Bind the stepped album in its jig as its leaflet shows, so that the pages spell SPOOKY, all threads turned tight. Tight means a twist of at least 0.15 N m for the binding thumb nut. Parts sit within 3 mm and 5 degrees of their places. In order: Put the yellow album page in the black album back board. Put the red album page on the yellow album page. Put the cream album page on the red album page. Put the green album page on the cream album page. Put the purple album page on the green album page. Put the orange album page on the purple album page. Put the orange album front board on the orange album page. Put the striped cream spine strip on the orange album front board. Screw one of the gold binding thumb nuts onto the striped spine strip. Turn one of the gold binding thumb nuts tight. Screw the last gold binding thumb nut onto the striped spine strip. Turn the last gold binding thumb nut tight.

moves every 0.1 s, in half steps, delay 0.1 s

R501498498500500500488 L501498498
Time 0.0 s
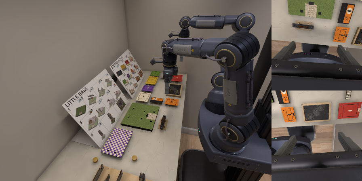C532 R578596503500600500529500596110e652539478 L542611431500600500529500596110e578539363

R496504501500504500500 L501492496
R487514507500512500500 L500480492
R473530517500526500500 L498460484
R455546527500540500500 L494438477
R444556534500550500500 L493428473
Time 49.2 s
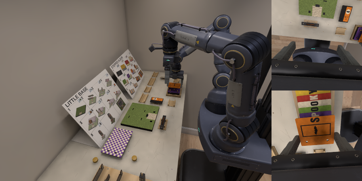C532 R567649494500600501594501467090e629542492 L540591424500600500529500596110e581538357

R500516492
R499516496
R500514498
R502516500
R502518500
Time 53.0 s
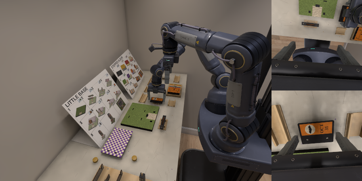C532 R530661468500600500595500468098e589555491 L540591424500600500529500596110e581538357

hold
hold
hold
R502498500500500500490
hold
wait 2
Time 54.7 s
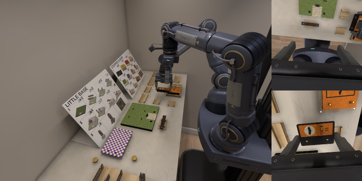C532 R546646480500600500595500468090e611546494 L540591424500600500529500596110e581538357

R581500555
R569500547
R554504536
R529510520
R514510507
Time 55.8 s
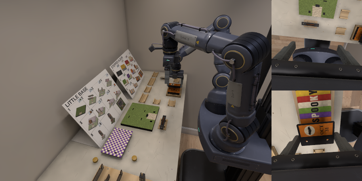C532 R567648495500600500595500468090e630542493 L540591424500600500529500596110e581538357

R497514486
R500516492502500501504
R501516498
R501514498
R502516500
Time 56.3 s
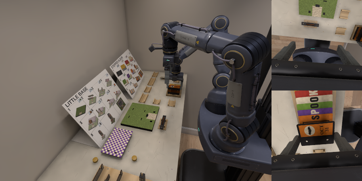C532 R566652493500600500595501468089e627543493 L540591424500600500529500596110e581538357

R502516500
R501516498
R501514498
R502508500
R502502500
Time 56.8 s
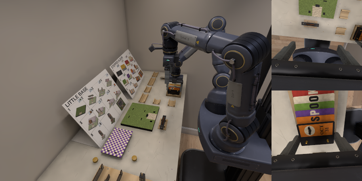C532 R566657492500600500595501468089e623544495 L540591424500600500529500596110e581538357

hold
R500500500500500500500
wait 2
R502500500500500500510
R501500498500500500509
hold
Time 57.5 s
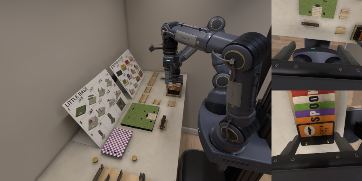C532 R566657493500600500595500468089e623544495 L540591424500600500529500596110e581538357

R501498498500500502500
R502496500
R500482502
R500470510
R497466540
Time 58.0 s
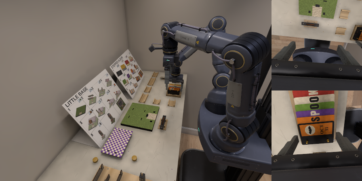C532 R566655493500600500595500468098e624544495 L540591424500600500529500596110e581538357

R494470576
R492482596
R492494603
R491498609
R491500607e480522536
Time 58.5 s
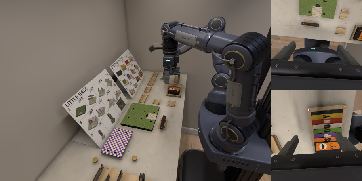C532 R564650516500600500595500468098e625544497 L540591424500600500529500596110e581538357

R493500607
R493498607
R491498607
R491500601
R493508590502500500500
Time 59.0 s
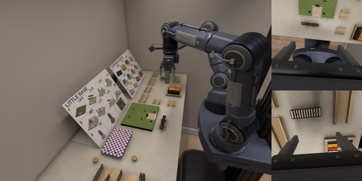C532 R561650545500600499595500468098e619551506 L540591424500600500529500596110e581538357

R495518571
R497524540
R499522513
R500512500
hold
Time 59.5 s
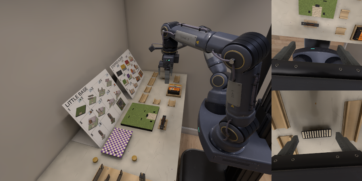C532 R560655558500600500595500468098e613559514 L540591424500600500529500596110e581538357

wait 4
R501496496
hold
hold
hold
R499512496
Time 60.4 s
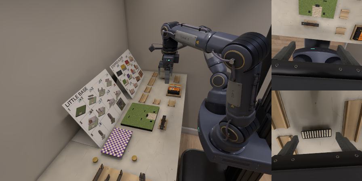C532 R560655558500600500595500468098e613559514 L540591424500600500529500596110e581538357

R499526494
R499528496
R500522498
R501514498
hold
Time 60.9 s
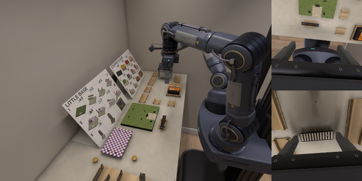C532 R560661557500600500595500468098e612561515 L540591424500600500529500596110e581538357

hold
hold
R501498498500500500490
hold
hold
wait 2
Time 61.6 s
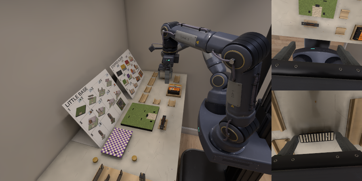C532 R560662557500600500595500468092e611561516 L540591424500600500529500596110e581538357

hold
R500490498
R500476498
R501452496
R503428489
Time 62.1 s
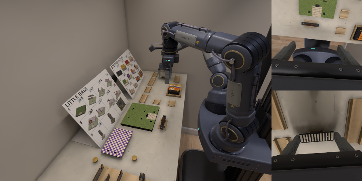C532 R560659557500600500595500468090e612560515 L540591424500600500529500596110e581538357

R504428466
R506450433e533462465
R511476407e534464463
R512490396
R512498394
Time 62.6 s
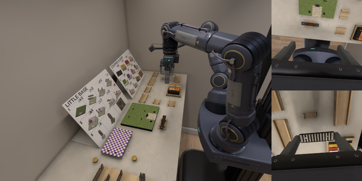C532 R561646542500600500595500468090e619551506 L540591424500600500529500596110e581538357

R511498399
R510498397
R510498397
R512498396
R512498396
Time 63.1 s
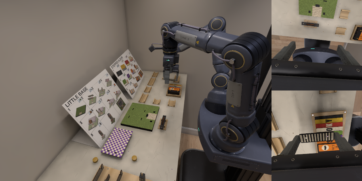C532 R564646514500600501595500468090e626544497 L540591424500600500529500596110e581538357

R512498403
R509500416
R506504441
R504510466
R503510485
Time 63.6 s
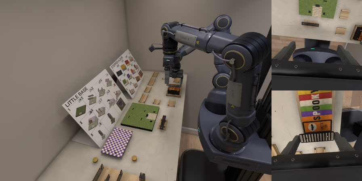C532 R566647493500600501595500468090e630542492 L540591424500600500529500596110e581538357

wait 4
R502500500
hold
R502500500
hold
hold
R500504492500500500493
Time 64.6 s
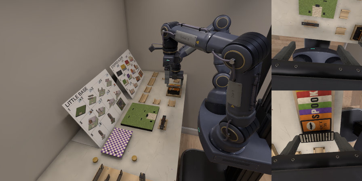C532 R566648493500600500595500468090e629542493 L540591424500600500529500596110e581538357

R498508484
R499514486
R500516492500500500504
R500516498
R500514500
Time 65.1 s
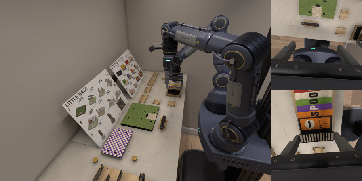C532 R566652490500600500595500468089e626543493 L540591424500600500529500596110e581538357

R502514500
R501516498
R501514498
R502510500
R502504500
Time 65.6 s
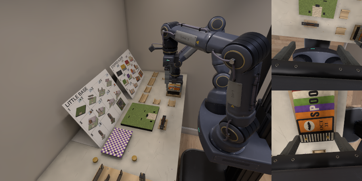C532 R566656490500600500595500468089e623544495 L540591424500600500529500596110e581538357

hold
hold
R502500500500500500510 L493508489500498500460
R502500500500500500509 L484520475500494500460
L471536456500490500460
L461550440500486500500
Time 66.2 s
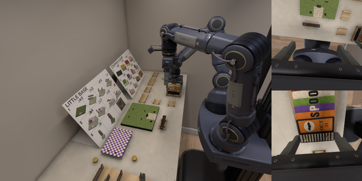C532 R566656490500600500595500468095e622544495 L538593421500600500527500596110e581538356

L453558431500484500500
R501496498 L450560428500484500460
R501482498 L452560427500484500460
R502464501 L452560427500484502467
R512442514 L452560427500484502500
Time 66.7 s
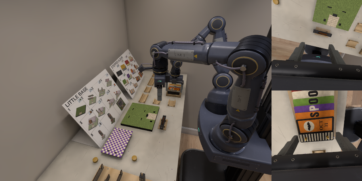C532 R566655490500600500595500468098e623544494 L525609404501600500513500599055e581539350

R524428531 L450560430500484500500
R540432554 L450562428498482500500
R554448571 L450560430499484502500
R558456579 L451558432500484502500
R558458579 L450560430500484500500
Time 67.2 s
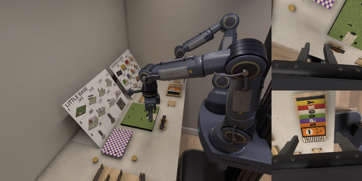C532 R573639501500600500595500468098e640540488 L511626384500600500498500600036e576541349

R558458579 L450560430500484500500
R558460579 L450560430500484502500
R554464569 L452558429500484502500
R545468559 L455560431499484502500
R531476542 L463564447499488502500
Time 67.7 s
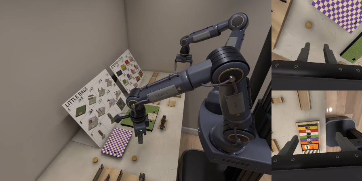C532 R589628522500600500595500468098e648540481 L498642365501600500483500599036e564546350

R521486526 L475564465500492500500
R511494512 L488550482
L497530495500498502500
L502514500
hold
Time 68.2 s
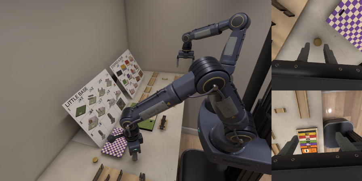C532 R593625529500600500595500468098e649539481 L491657357500600500476500597036e554552350

hold
hold
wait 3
L502498501
hold
hold
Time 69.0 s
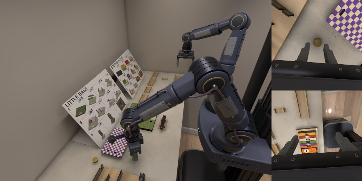C532 R593625529500600500595500468098e649539481 L491657357500600500476500597036e554552350

hold
L498512500
L496526501
L498532500
L500526500
L502516500
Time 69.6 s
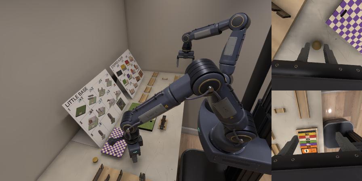C532 R593625529500600500595500468098e649539481 L491662358500600500476500597036e552554351

hold
L501498498
hold
hold
hold
L502498500500500500486
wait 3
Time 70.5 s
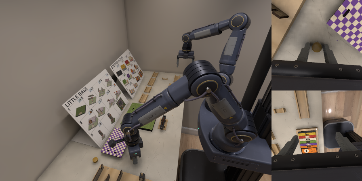C532 R593625529500600500595500468098e649539481 L491664357500600500476500597036e551555351

hold
hold
L502490500
L500476500
L502450500
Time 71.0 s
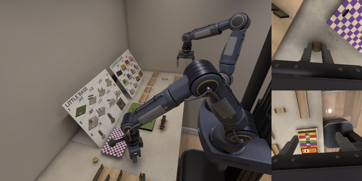C532 R593625529500600500595500468098e649539481 L491663357500600500476500597025e551555351

L503424503
L514420523500494500500
L530442557500482500500
L544468582500474500500
L549488591500472500500
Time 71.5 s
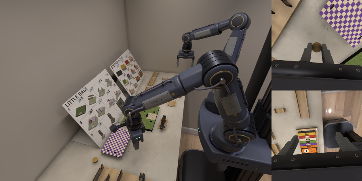C532 R593625529500600500595500468098e649539481 L495647366500600500467500595025e560548352

L549498593500470500500
L551500593500470500500
L552500595502470500500
L551500593502470500500
L551500593500470498500
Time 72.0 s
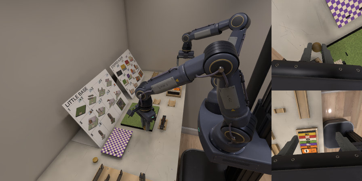C532 R593625529500600500595500468098e649539481 L508646391499600500443500582025e566544360

L549498593500468500500
L550498595502468500500
L551498593502470500500
L552500595502470500500
L550500595500470500500
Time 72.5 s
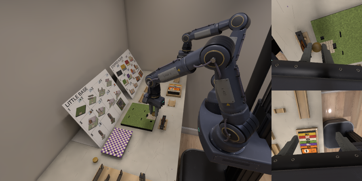C532 R593625529500600500595500468098e649539481 L522646417500600500422500562025e570543373

L549498593500470500500
L551498591502470500500
L549500591502470500500
L549500593500468500500
L550498595500468500500
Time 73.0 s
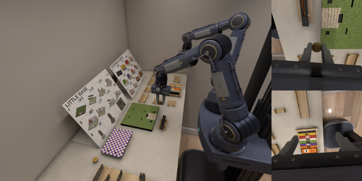C532 R593625529500600500595500468098e649539481 L535646443500600500407500538025e575545389

L552498595502470501500
L551500593502470500500
L551500591502470500500
L549498593500470500500
L549498593500470500500
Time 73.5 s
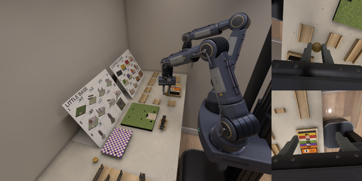C532 R593625529500600500595500468098e649539481 L548646469500600500400500510025e583551407

L548500587502472500500
L541500575502476501500
L530502557502482501500
L518510531500488500500
L509510512
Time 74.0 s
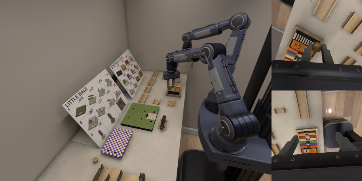C532 R593625529500600500595500468098e649539481 L558647489500600500401500488025e590561422

L502504501
hold
L499500496502500500500
hold
hold
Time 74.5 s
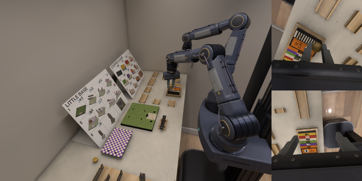C532 R593625529500600500595500468098e649539481 L559648490500600500401500486025e590563423

L501498506
L503500512
L502506510
L501510504
L500510500
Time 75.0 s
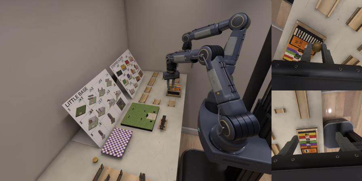C532 R593625529500600500595500468098e649539481 L559649492500600500401500486025e590564425

L502510500
L501510498
L501508498
L501508498
L501506498
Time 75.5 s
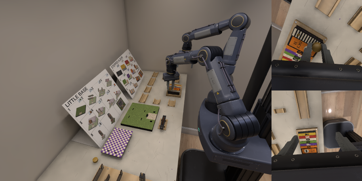C532 R593625529500600500595500468098e649539481 L559652493500600500401500486025e590565426

hold
hold
L500498498
hold
hold
L499498496
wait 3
L499498496500526502492
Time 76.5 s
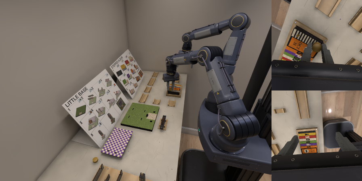C532 R593625529500600500595500468098e649539481 L559653492500600500401500486025e590566426

L499498496500556502500
L499498496500582500500
L499498496500602500500
L499498496500612500500
L499500496500612500500
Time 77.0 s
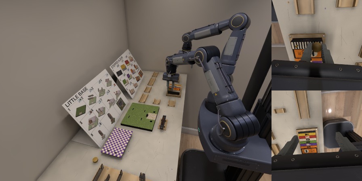C532 R593625529500600500595500468098e649539481 L559653492500600500414500550024e585565424

L499500496500614500500
L500500498500614500500
L501500498499614502500
L501500496500612502500
L501500496500610500500
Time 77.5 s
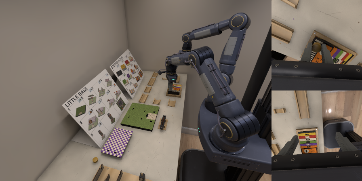C532 R593625529500600500595500468098e649539481 L559653493499600500501500600024e577565422

L501500496498612500500
L501500496498612500504
L501500496498614500500
L501500496498612500500
L501500494498612500500
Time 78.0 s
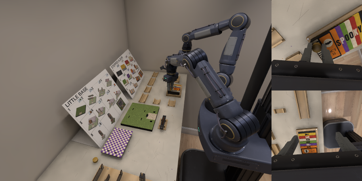C532 R593625529500600500595500468098e649539481 L559653493500600501592500539024e568568419

L501500494498610500500
L501500494498614500500
L499500494498610500500e470520495
L499500494498610500500
L499500494500612500500
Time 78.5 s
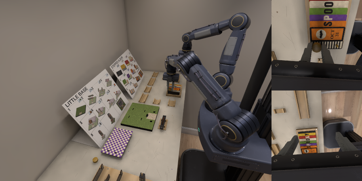C532 R593625529500600500595500468098e649539481 L559653493500600500586500450024e562571418

R501498498 L499500494500612500500
L499500494499610502500
L497500495499610502500
L497500497500612500500
L497500497500610500500
